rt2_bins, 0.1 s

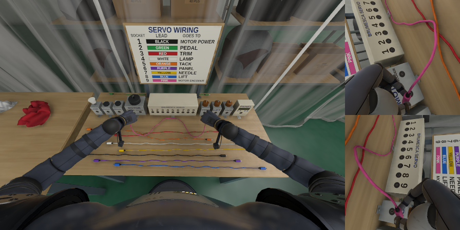R 530 -223 91, 64 -31 -70, 47 88 5, 3, tips 14 34 124, 16 59 125, 7 44 67, -10 41 60, -22 41 54. L 534 282 91, 59 50 -63, -49 84 22, 2, tips 13 -33 124, 16 -58 125, 6 -44 67, -10 -41 59, -21 -40 54. Base. Head 0 54. Camera 123 0 698, 58 0 -81, 0 -100 0

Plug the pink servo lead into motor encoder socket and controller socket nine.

0 128 138 127 128 129 141 255 128 128 128 128 126 128 128 128 127 128 128 128 128 128 128 128 121 127 132 131 114 254 128 128 128 128 128 128 128 128 128 128 128 128 128 128 128 128 128 128 128 128
